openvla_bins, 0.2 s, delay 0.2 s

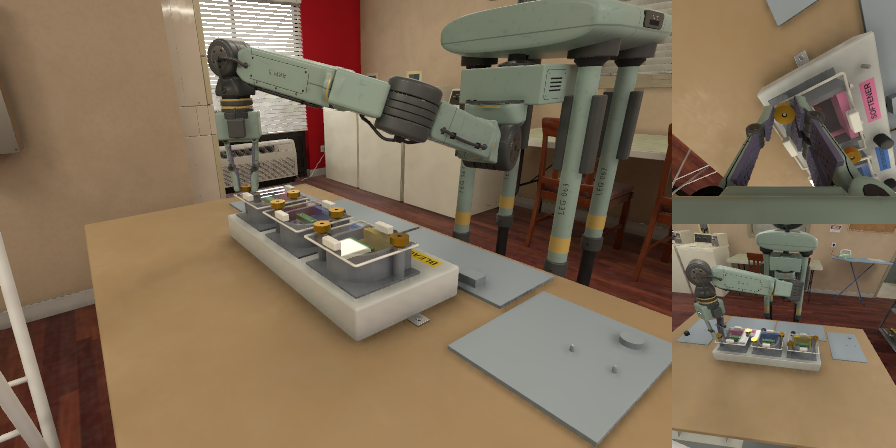R -196 -91 823, 3 94 34, 99 -6 8, 24. Base. Camera 309, -3 -94 -34

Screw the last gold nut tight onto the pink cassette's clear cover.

129 128 128 129 147 135 1 128 128 128
